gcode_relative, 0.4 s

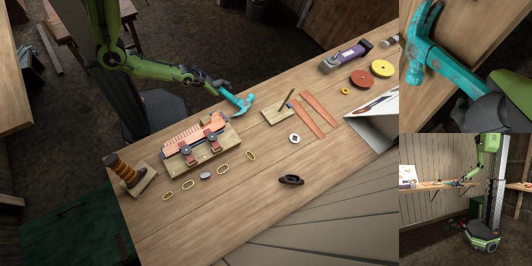R 414 -273 849, 97 24 -2, 8 -41 -91, 0, tips 36 65 102, 20 39 69, 5 37 70, -10 34 67. Base. Camera 125 -843 1623, 11 42 -90, 97 -26 -1

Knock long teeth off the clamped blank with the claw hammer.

G91 G1 X0.4 Y0.2 Z17.1 A0.1 B0.1 C0.3 S0.0
M100 (index) -0.5 -0.9 -1.5
M100 (middle) 1.0 1.8 -2.7
M100 (ring) 0.4 0.8 -1.5
